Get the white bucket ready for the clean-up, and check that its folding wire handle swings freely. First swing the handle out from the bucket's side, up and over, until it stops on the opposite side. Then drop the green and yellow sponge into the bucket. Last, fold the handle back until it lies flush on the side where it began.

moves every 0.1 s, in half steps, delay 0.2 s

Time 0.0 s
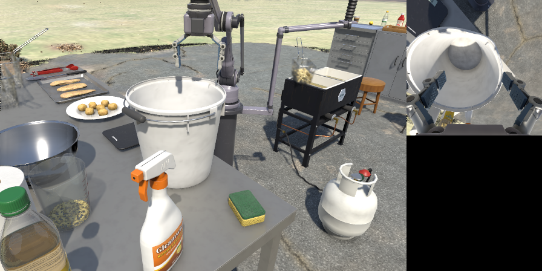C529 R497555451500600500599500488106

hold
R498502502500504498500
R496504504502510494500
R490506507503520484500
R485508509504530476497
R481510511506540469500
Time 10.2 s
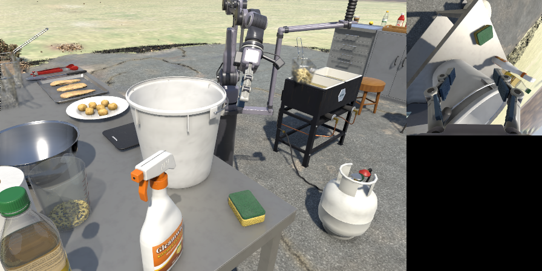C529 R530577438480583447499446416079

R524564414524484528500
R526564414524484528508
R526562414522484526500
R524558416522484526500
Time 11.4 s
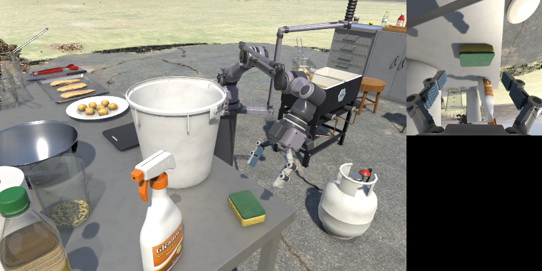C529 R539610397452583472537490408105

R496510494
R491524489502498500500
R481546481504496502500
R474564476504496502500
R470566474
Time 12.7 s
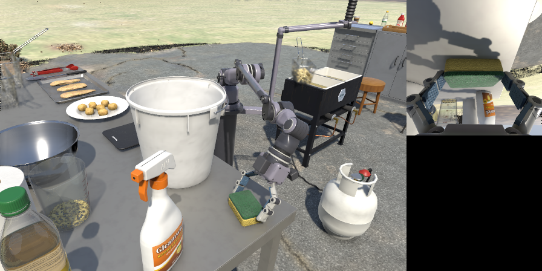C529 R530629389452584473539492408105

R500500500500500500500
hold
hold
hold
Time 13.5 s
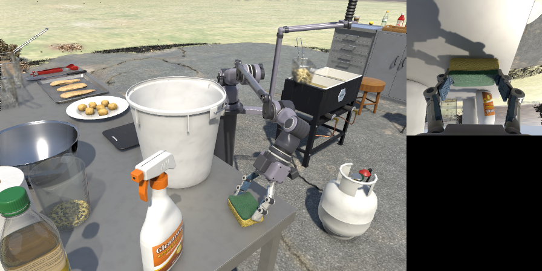C529 R530628390452584473539493408077

R527454516
R531446518
R529448518
R523460512
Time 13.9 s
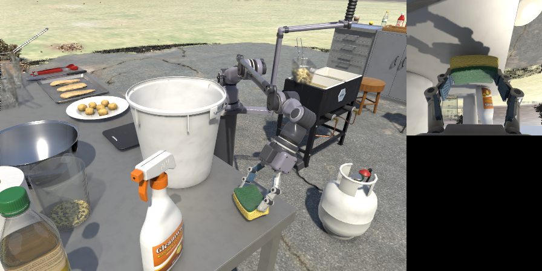C529 R535620392452584473539493408076

R515474507
R506488504
hold
hold
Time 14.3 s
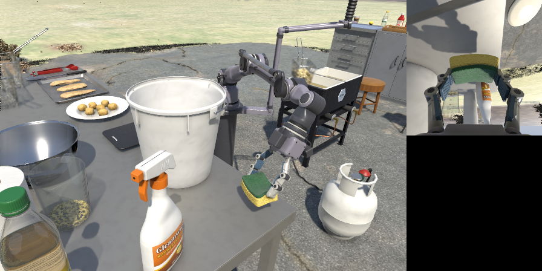C529 R539613394452584473539493408076

R500488502
R498472504498500500500
R493446509496498498500
R487422515492498495500
R480408524487498493500
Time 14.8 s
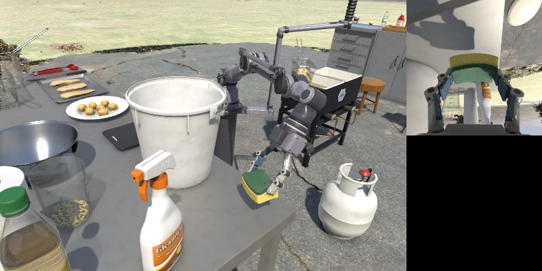C529 R539609395452583472539492408076

R476400530485498493500
R472398530485498493500
R470398530487498493500
R468400528490498495500
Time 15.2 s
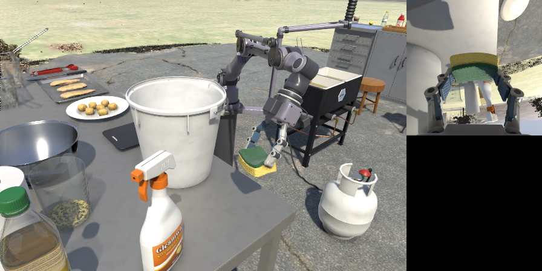C529 R535592399456583465540483410076

R466400529492500495500
R460404529493502492500
R454410531495502490500
R439424537497502488500
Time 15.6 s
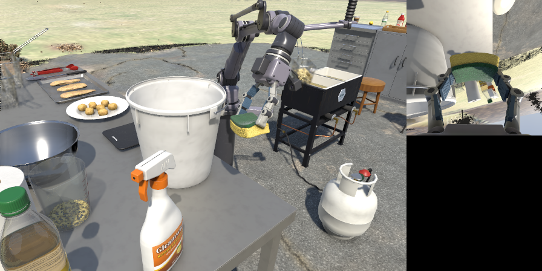C529 R527567406461582458539473412076

R425442540497504488500
R413474542499506486500
R409506545499506484500
R407530545501506484500
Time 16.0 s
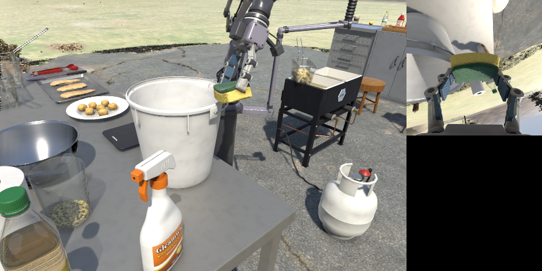C529 R516553413467584457535469412076

R409544541503506486500
R413552538503508484500
R418560534503508484500
R428572527503506486500
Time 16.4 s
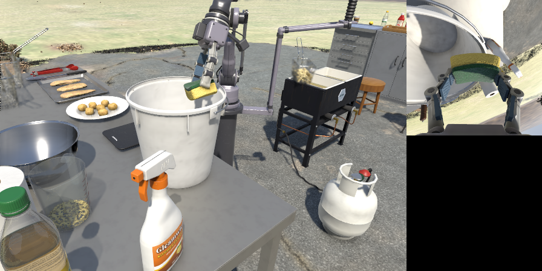C529 R496558423475588458527465410076

R441586522503504488500
R459596515503504492500
R473602510504504494500
R484600505
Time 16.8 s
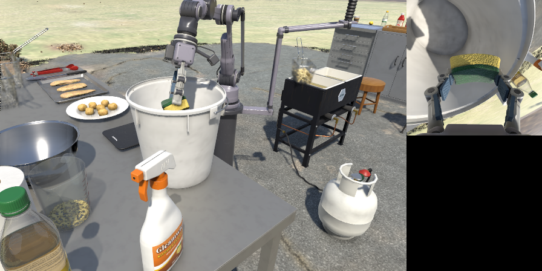C529 R479576430484591461519464409076

R492588503
R496564500
R498540500500500500530
R500518500
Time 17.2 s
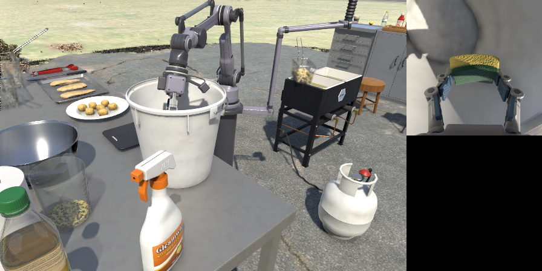C529 R476596431485591462517464408076

hold
hold
hold
R500500500
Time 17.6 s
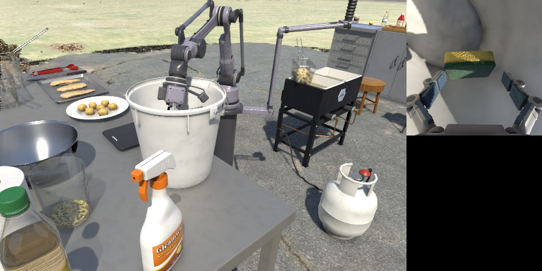C529 R476600431485591462517464408106

hold
hold
hold
R500488500
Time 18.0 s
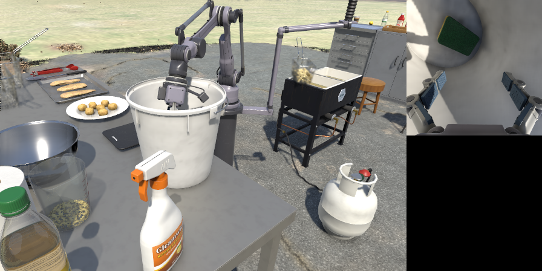C529 R476600431485591462517464408106

R500470500
R500444502500500498500
R502422506498500498497
R507406514494502496500
R512400523489504493491
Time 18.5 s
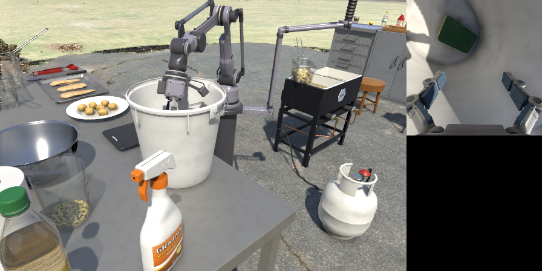C529 R476591431486591462517464408106

R521408543481506485500
R530418560475508482488
R535426568472510480500
R535428572470510478487
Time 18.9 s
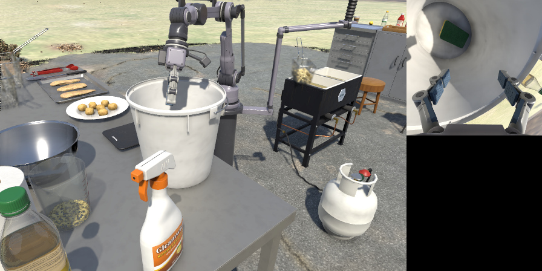C529 R479571438491588453510454412092

R534432576470510478500
R536438580470508478491
R538456585466510478500
R539482589462510477500
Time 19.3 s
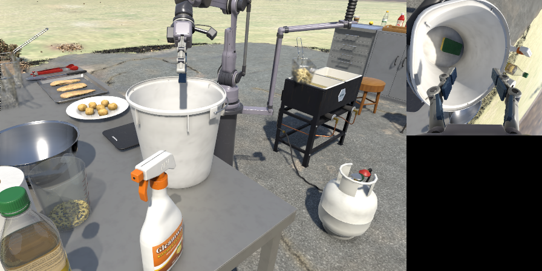C529 R486557452499578437497437422072

R539514589462510477500
R536540584462510477500
R531556570464510479500
R526558554469508482500
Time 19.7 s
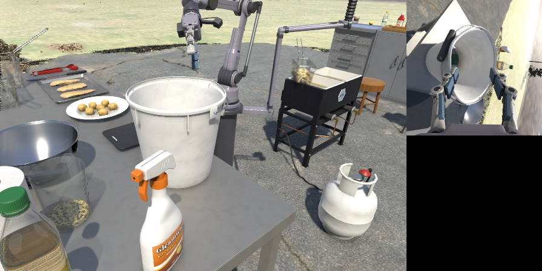C529 R495554473505555417478419445065

R518546529479504487500
R511530507489502493500
R504514498
R502504498500500500500
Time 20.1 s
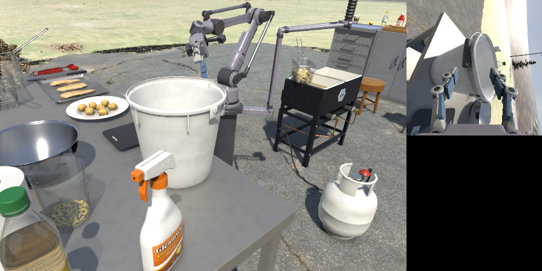C529 R500564483506536407466413464065

hold
hold
R501506488
R500512474
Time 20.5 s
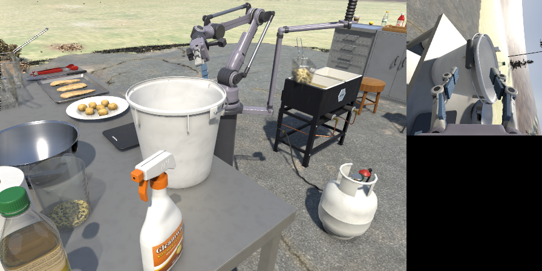C529 R501565483506535407466413465065

R501518456
R500524442
R500524446
R501516460
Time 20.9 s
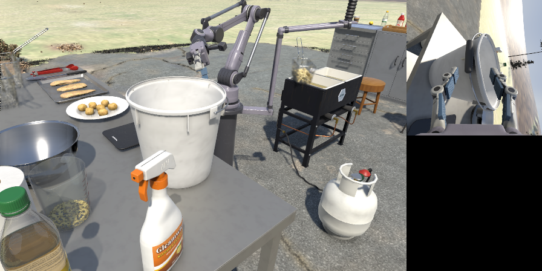C529 R501569474506535407466413465065

R504502476
R505486488
R504472498
R502464502500498500500
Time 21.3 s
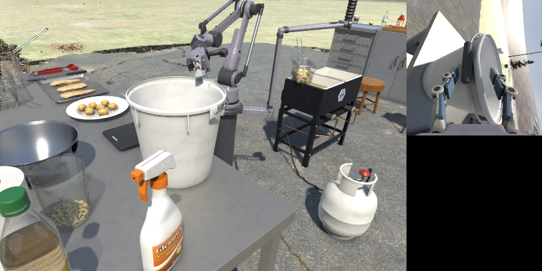C529 R501571468506535407466413465065

R500456502498498498500
R498448500498498498500
R496444498498498498500
R492440495500496496500
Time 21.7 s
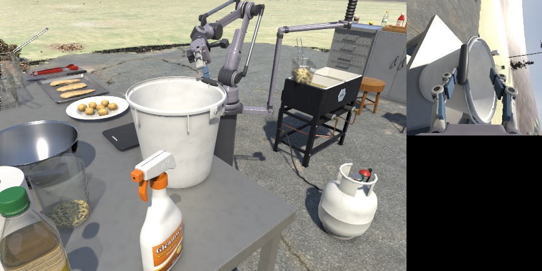C529 R502561468507535407465413465065

R485438485505494490500
R476438478511494483485
R467444466520492468500
R461454457529488456471
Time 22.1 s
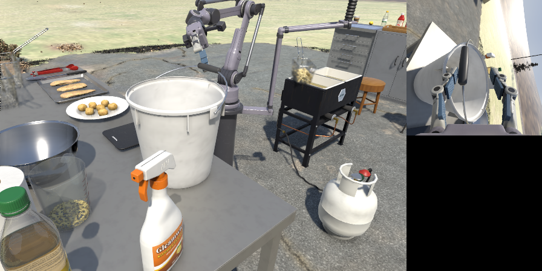C529 R498548465514538409461417460062

R458466451532488448500
R458474451532488444487
R456478453528488440500
R452480453526490440500
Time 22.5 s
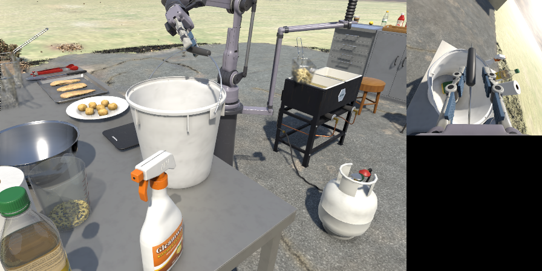C529 R490539455538548421440448440026

R448486454526492438500
R446490454524496438500
R446496454522500438500
R448502454522502438512
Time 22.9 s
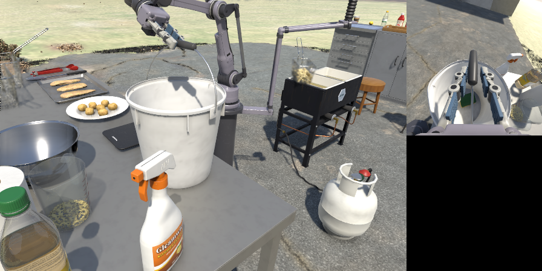C529 R479536445563538432429492430026

R453510455522506438500
R455516457524508438528
R457518459526512438500
R459522461526514440515
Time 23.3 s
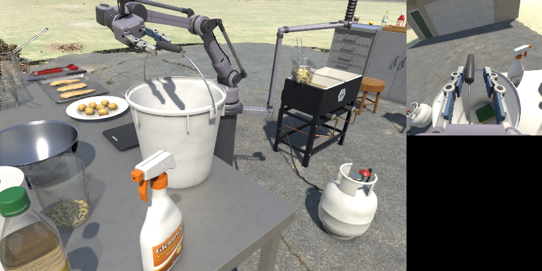C529 R468538436574517435434536434049

R453532461528516442500
R445540462530518446500
R445550464529518454500
R454560469523514462500
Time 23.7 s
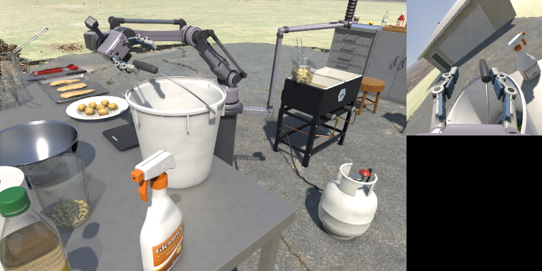C529 R458545428569499428451573452064

R466562476518510473500
R479560482515508481500
R487556487509506487500
R493552492508504493500
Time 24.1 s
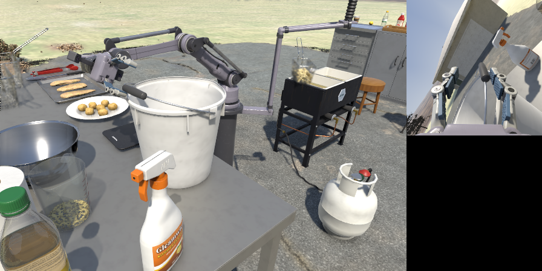C529 R450557422563495422467588467064

R493544492506500496500
R493538492
R496532494502500500500
R498524498502500500500
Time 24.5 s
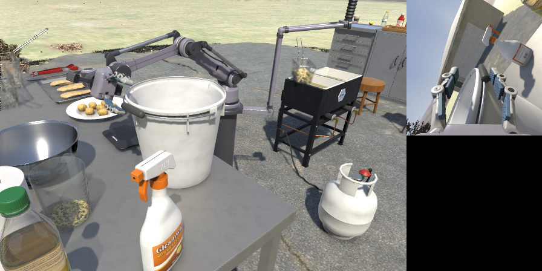C529 R449566421562495421470591471064

R500514498
hold
R500500500
hold
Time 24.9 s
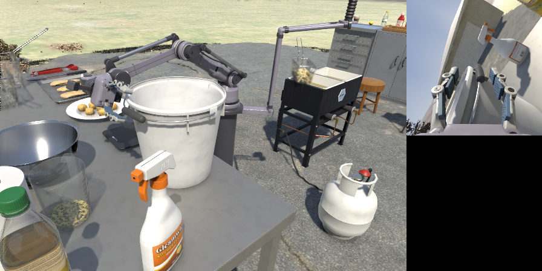C529 R448571420562495421471591472064

R498500502
R490500507
R481498515
R468490532
R461480547
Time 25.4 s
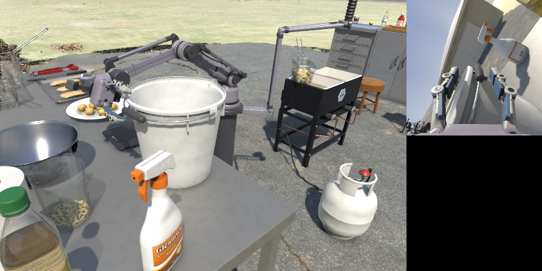C529 R447571421562496421471591472064

R468456556
R482432561500500500511
R489422563
R491422565500500500529
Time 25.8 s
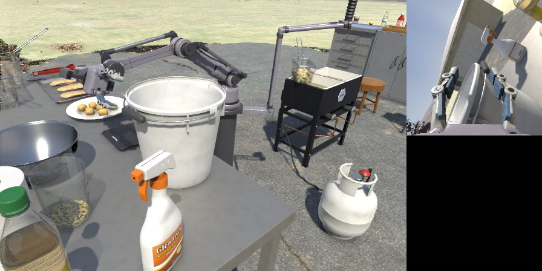C529 R440562433562496421470591472066

R493422567
R493424567500500500520
R494430561
R496440550498500498503
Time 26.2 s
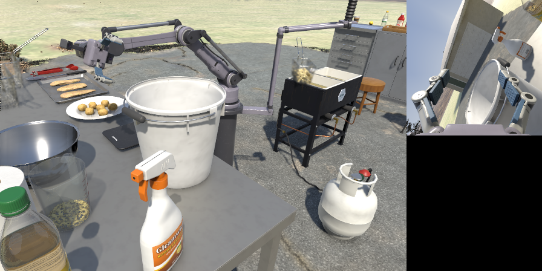C529 R438545448561496421470591472103

R496458534
R498474522500498500500
R499488510
hold
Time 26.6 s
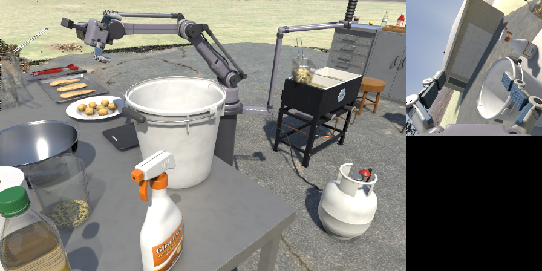C529 R437535456562496421470591472106

hold
hold
hold
hold
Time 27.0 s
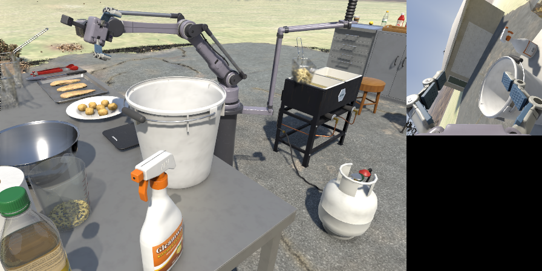C529 R437535456562496422470591472106

hold
hold
hold
hold
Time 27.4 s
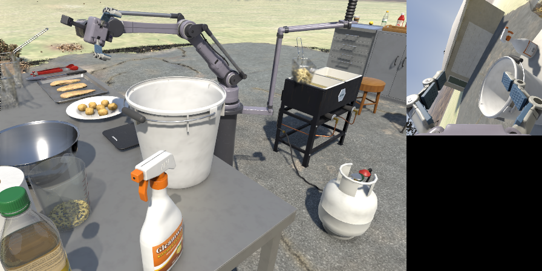C529 R437535456562496422470591472106

hold
hold
hold
hold
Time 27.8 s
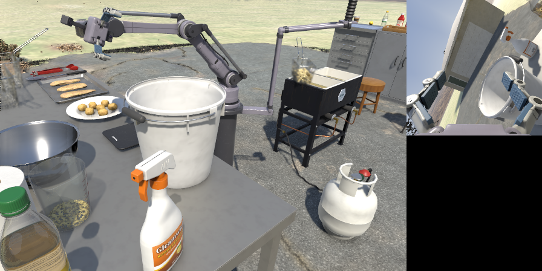C529 R437535456562496422470591472106

hold
hold
hold
hold
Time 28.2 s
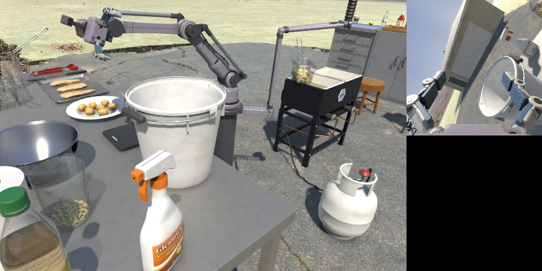C529 R437535456562496422470591472106

done
